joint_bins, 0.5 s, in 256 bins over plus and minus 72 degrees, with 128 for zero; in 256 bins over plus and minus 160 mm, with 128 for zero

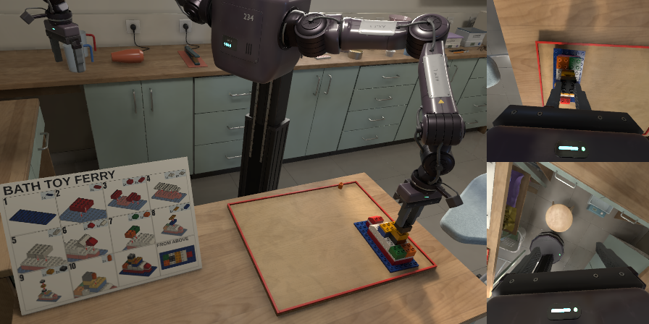R joints -34 140 25 90 -68 40 124, 513 -368 362, 0 0 -100, 0 -100 0, 110. L joints 55 110 -88 86 -59 14 -56, 207 664 140, -1 0 -100, 81 -58 0, 25. Torso joints 850. Base. Camera 1053 685 779, -68 -46 -57, -60 79 8

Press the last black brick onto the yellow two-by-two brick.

128 128 128 128 128 128 128 255 127 126 125 127 131 128 129 43 128 128 128 128
